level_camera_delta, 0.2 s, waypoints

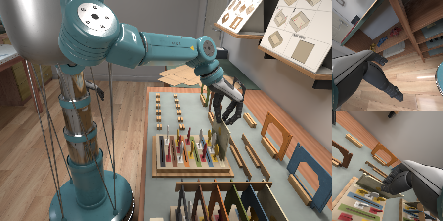R 192 331 549, -3 100 -4, 99 3 -12, 0, tips 15 36 125, 21 50 125, 4 53 124. L -413 599 1153, -1 100 -1, -84 -1 -54, 96, tips 15 12 123, 21 -106 124, 4 -106 125. Base. Camera 1317, 3 49 87, 100 -5 0

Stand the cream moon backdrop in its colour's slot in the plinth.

R500503499501500500499t501506499i500501500m500499500 L500500500 B500500500
